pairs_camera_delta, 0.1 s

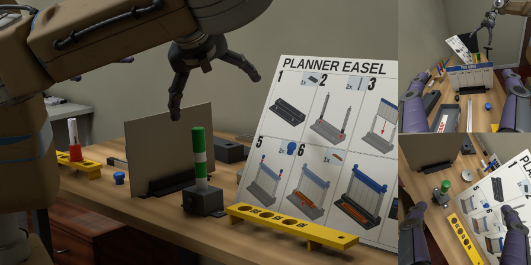R 26 -63 1077, 26 55 79, 90 -43 1, 126, tips 0 -74 146, 0 74 147. L -215 -144 1448, 72 18 -67, -68 33 -65, 126, tips 0 75 146, 0 -74 147. Base. Camera 416, -7 -97 -23

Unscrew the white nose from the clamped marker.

R: position x=+0 y=+0 z=+0 | L: position x=+0 y=+0 z=+0 rotation rx=+0.1 ry=+0.0 rz=-0.1 | base forward=+17 left=+25 turn_left=-2.2
